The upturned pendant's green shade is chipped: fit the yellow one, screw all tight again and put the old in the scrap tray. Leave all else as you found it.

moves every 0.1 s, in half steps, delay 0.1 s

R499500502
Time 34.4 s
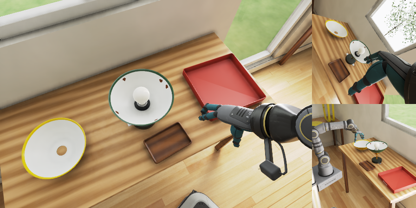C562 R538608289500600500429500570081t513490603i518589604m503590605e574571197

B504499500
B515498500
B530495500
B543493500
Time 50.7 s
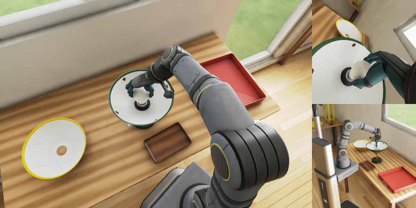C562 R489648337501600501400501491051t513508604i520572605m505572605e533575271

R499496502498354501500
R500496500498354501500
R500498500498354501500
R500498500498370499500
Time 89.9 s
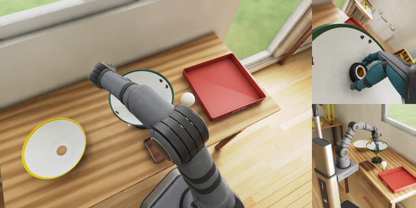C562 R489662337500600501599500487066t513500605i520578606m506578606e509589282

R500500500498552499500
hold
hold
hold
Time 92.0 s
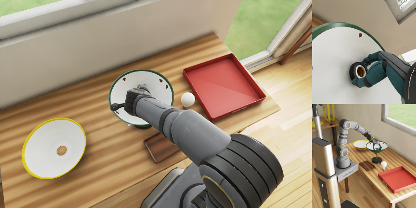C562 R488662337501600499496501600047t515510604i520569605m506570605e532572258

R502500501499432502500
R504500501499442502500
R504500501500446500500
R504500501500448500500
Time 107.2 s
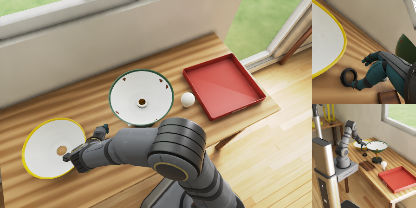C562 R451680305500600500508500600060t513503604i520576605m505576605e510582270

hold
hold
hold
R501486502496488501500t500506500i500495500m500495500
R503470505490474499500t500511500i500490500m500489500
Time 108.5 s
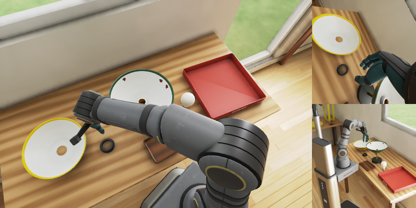C562 R454647307529594481425534557028t513519604i520559605m505559605e530575269

R528404518480374459500t500501500i500499500m500499500e484542585
R544436522489378458500t500502500m500498500e479540571
R550476524497382456500t501508498i500495499m500495499
R549516519506380454500t500499500i501500500m501500500
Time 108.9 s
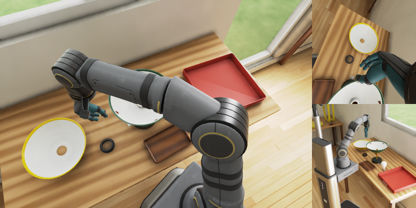C562 R461634311556583506417556494021t513523604i520557605m505556605e528580281

R540552515511384457500i500501500m500501500
R530580512514396464500
R525590515513420475500
R524584519510452486500
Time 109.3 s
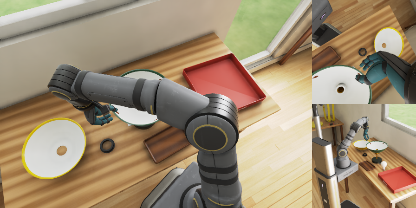C562 R467644315556568547448573456024t513521604i520558605m505557605e526582283

R525568521506478493500e510508515
R523552521
R516538517
R510522511
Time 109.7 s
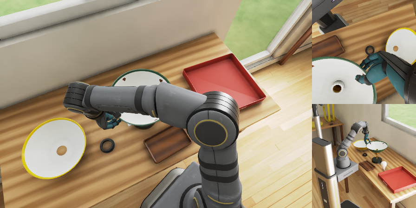C562 R470654318553565554454576453024t513521604i520558605m505557605e528583285

hold
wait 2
Rt500501500i500498500m500498500
Rt500504500i500496500m500496500
Ri500496500m500496500
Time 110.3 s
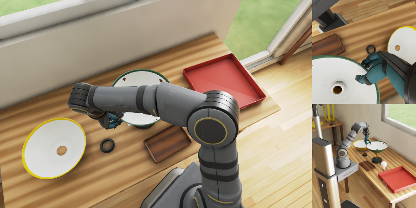C562 R471656319553565554454576453023t513521604i520557605m505556605e528584286

Ri500495500m500496500
Rt500503500i500495500m500496500
Rt500503500i500495500m500496500
Ri500495500m500496500
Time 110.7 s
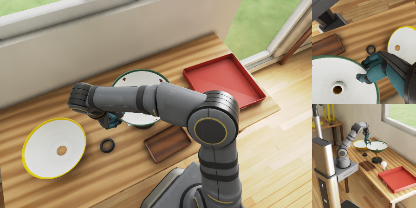C562 R471656319553565554454576453014t513525604i520551605m505551605e528584286

Rt500503500i500495500m500495500
Rt500503500i500495500m500495500
Rt500503500i500500499m500495500
Rt500503501i500501500m500495500
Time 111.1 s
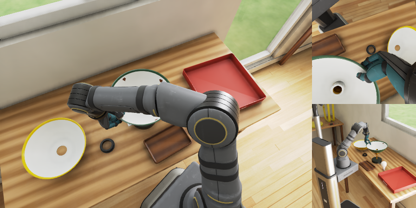C562 R471656319553565554454576453005t513529604i520547606m505546605e528584286

Rt500503501i500502500m501500500
Rt499504500
Rt499506500
Rt500504499i499498500m499496499
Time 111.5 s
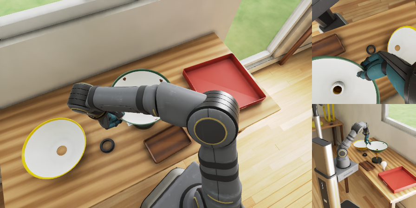C562 R471656319553565554454576453003t513532605i520548606m506546606e528584286

Rt501508497i499495498m499493497
Rt501512494i498492497m499490495
hold
R500498500t501513495m499491496
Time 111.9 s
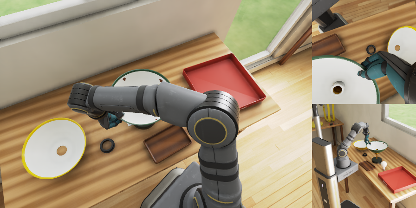C562 R471656319553565554454576453000t513534604i519546605m506545605e528584286

R501490498506500493500
R499478498514500487500
R499462498514500485500
R500450500
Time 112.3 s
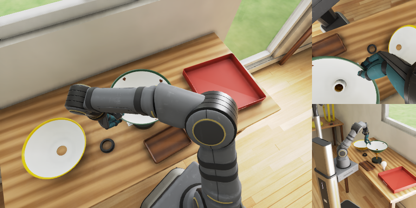C562 R471653319556560557458580457000t513534604i519547605m506546606e526583284

R509444505
R521446508502498499500
R547458517502494499500
R575472528502492499500
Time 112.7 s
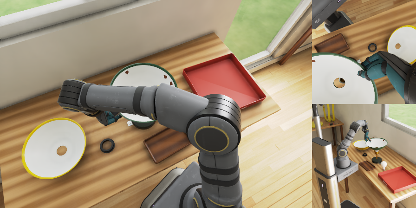C562 R474644320556559559459581458000t513534604i519547605m506545606e528580280

R606480539501490498500e561464444
R624484546501488498500
R634486550501486498500t500512496
R637488551501486496500
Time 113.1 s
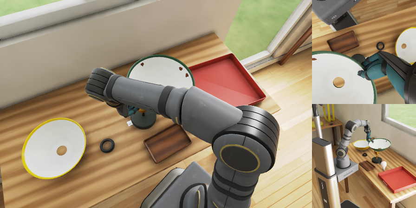C562 R492642327551559562462581455000t513534604i519547605m506545606e538574269

R637490551501488496500
R639494552501488496500
R639496552502488499500
R639500552502486499500
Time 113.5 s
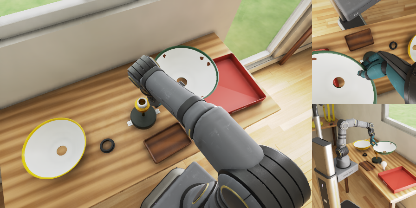C562 R515641336547559566466581452000t513534604i519548605m506545606e533571252

R639506552502486499500
R637518551503486497500
R632534550503488497500t499512495
R628550547501490496500
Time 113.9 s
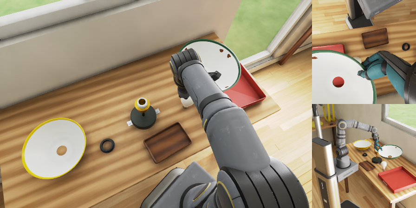C562 R538643345541559570469581450000t513534604i519548605m506545606e536570254

R621566545501490498500
R615578543501492498500
R607588541502492499500e591528562
R601592540502494499500
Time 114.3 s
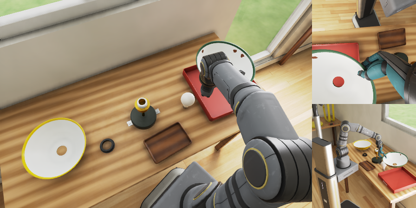C562 R561658353538559571472581448000t513534604i519548605m506545606e549573264

R588588534502494499500
R571580529t498511496i500493498m499490495
R545564518503496497500
R520548510
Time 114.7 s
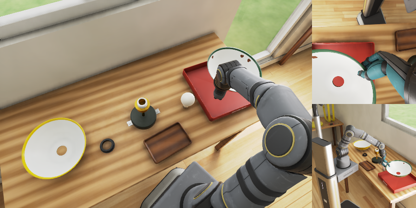C562 R572670357536559572473581447000t513534604i521547605m507545606e561579272

R503528503
R498512501
hold
Ri498495498
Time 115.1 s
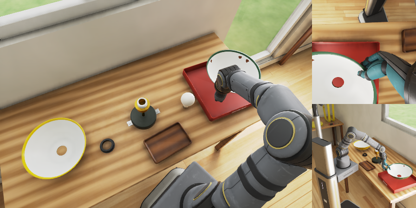C562 R573673358536559573474581447000t513533604i521547605m508545606e562581274

hold
R498498501502500499500
hold
hold
